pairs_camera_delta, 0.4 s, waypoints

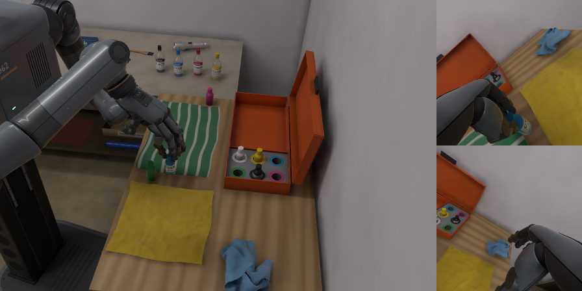R -152 -23 1010, -4 74 67, 95 24 -21, 96, tips 17 -13 122, 29 106 124, 6 107 125, -18 107 121. L -150 31 1305, -4 73 68, -99 -11 5, 11, tips 16 -32 124, 25 -60 125, 6 -58 124, -13 -42 56. Base. Camera 1027, 4 -74 -67

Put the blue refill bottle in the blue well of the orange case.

L: position x=+23 y=-33 z=-25 rotation rx=+0.1 ry=-0.1 rz=+0.1 grip=-11 thumb thumb_x=+1 thumb_y=-11 thumb_z=-2 index index_x=-1 index_y=+7 index_z=-2 middle middle_x=+0 middle_y=+3 middle_z=-1 ring ring_x=+0 ring_y=+0 ring_z=+0
